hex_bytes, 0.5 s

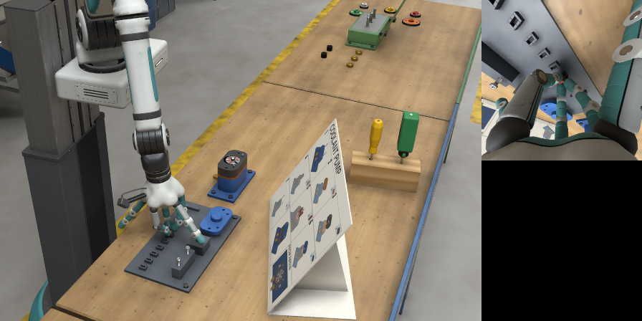R -151 985 1197, 13 99 -5, 39 0 92, 6, tips 0 -10 146, 113 -37 129, 7 9 147, -7 9 147, -110 -36 131. Base. Camera 1020, 1 55 84, 100 -3 0

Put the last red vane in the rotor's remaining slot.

7F57FD7B3800800800FFF8008627D877482986F7D07B77D682D7B87D688F82E889800800800
